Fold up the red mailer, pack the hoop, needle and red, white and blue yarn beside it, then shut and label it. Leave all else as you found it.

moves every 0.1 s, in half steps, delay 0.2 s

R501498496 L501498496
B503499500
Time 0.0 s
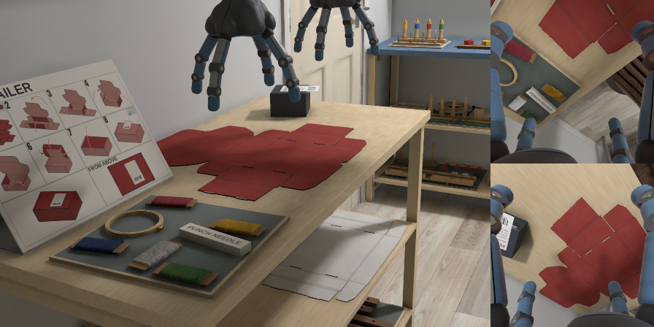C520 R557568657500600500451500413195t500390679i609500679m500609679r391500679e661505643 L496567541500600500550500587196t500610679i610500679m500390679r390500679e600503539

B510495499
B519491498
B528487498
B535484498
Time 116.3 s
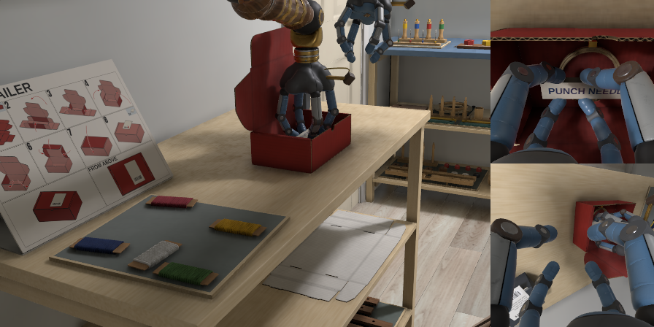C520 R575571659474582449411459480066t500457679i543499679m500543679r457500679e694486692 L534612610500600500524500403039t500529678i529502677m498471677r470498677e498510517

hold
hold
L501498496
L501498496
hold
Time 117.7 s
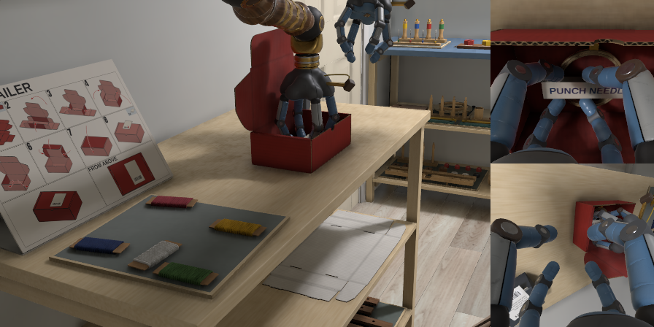C520 R575571659474582449411459480066t500457679i543499679m500543679r457500679e694487692 L534616610499600500524500403047t500534678i532502677m497467677r466497678e499512517

Li504499501
L503478496r499501501
L505444495
L506416493e480462498
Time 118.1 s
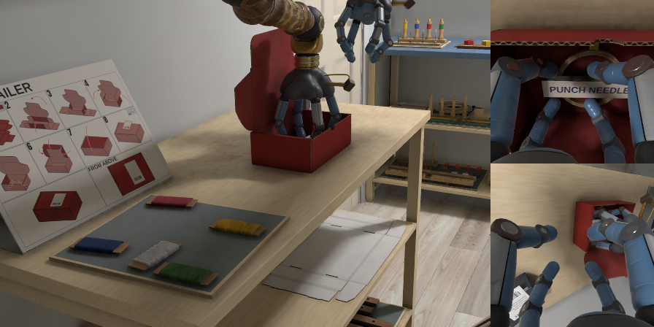C520 R575571659474582449411459480066t500457679i543499679m500543679r457500679e694487692 L534615610500600500524500403065t500542679i542500678m499458678r458499678e499512517

L504400491e476452499
L494408470e472456476
L477430434498498498500e470464439
L459454404498494498500e471472406
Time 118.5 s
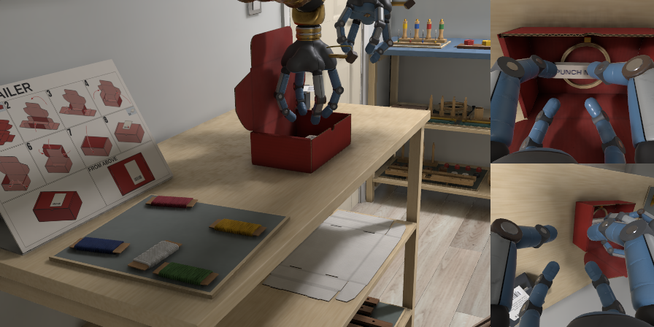C520 R575571659474582449411459480066t500457679i543499679m500543679r457500679e694487692 L534596609499600501524501403065t500542679i542500678m499458678r457500679e494505515

L451474385498494500500e475478384
L448484379498494500500e483478378
L446486378498494500500e491474376
L445486380498496500500e500470375
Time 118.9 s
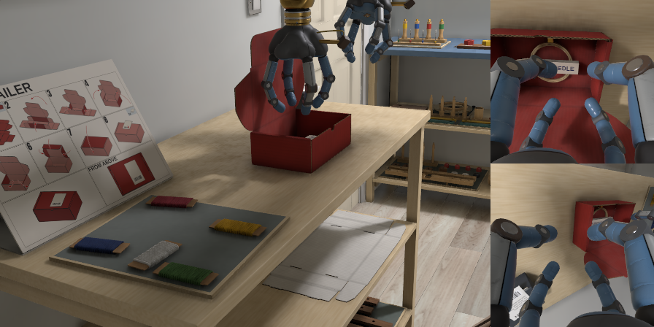C520 R575571659474582449411459480066t500457679i543499679m500543679r457500679e694487692 L526587587500600501528501404065t500542679i542500678m499458678r457500679e488498495

L447488381498496500500e508470375
L443488382498494500500e514464376
L436488386498494500500e521460382
L425492392498492500500e527460393
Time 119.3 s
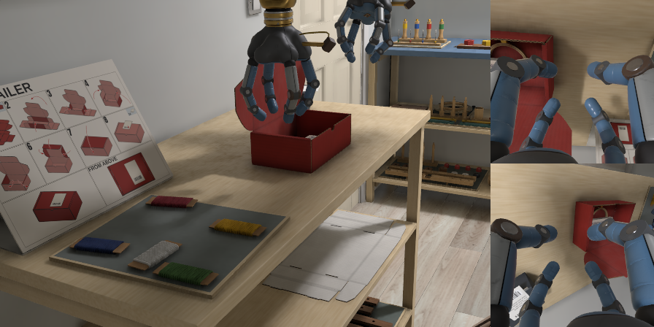C520 R575571659474582449411459480066t500457679i543499679m500543679r457500679e694487692 L514584561500600501531501405065t500542679i542500678m499458678r457500679e488492466

L414494404498486500500e530468408
L404496414498482500500e528472426
L398498423500480500500e524474444
L405498435500482500500
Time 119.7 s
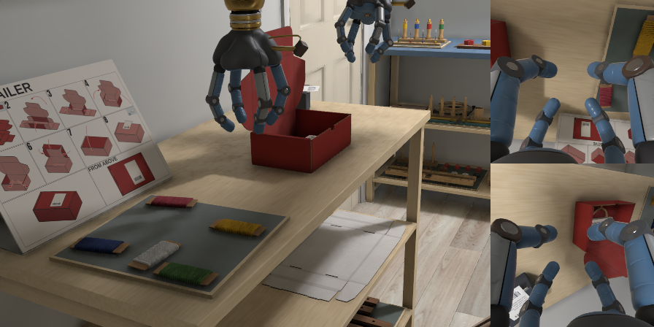C520 R575571659474582449411459480066t500457679i543499679m500543679r457500679e694487692 L498583541500600501538501407065t500542679i542500678m499458678r457500679e494484440

L423498447500486500500
L451500463500492502500
L481500484
L498498498
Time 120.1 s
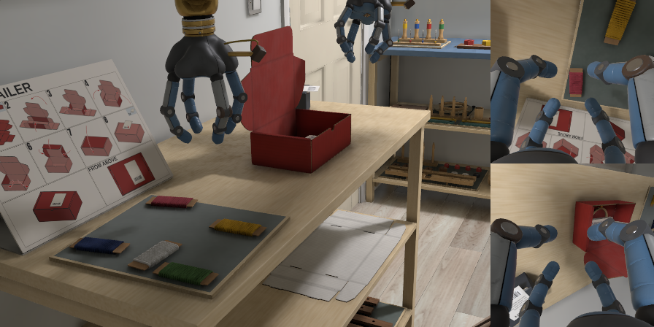C520 R575571659474582449411459480066t500457679i543499679m500543679r457500679e694487692 L476583525501600501550500413065t500542679i542500678m499458678r457500679e499479429

hold
hold
hold
L481524502t500503500i503500501m501497501r497500500
